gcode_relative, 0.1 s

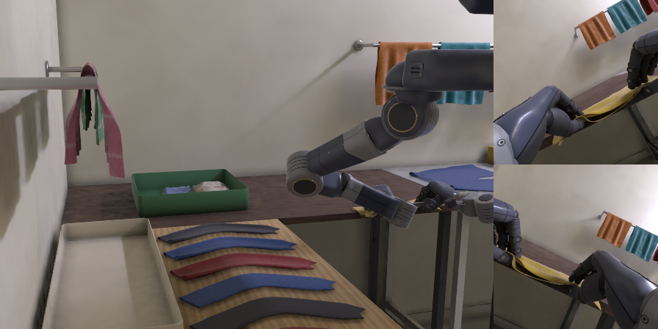R 493 -96 16, 73 29 -62, 65 0 76, 5, tips 15 34 125, 21 54 126, 4 55 126, -12 55 122, -27 62 109. L 488 50 15, 72 -22 -66, -67 -1 -74, 0, tips 16 -35 125, 23 -50 126, 4 -49 126, -13 -47 122, -28 -49 109. Base. Camera -996 871 468, 95 -25 -19, -26 -97 0

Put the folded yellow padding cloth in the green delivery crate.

T1 G91 G1 X-0.5 Y0.4 Z-0.6 A0.1 B0.5 C0.0 S0.0
T1 M100 (thumb) 0.1 1.2 0.4
T1 M100 (index) 0.0 -1.4 -0.4
T1 M100 (middle) 0.0 -1.5 0.4
T1 M100 (ring) 0.0 -1.3 0.0
T1 M100 (little) 0.0 -1.6 0.0
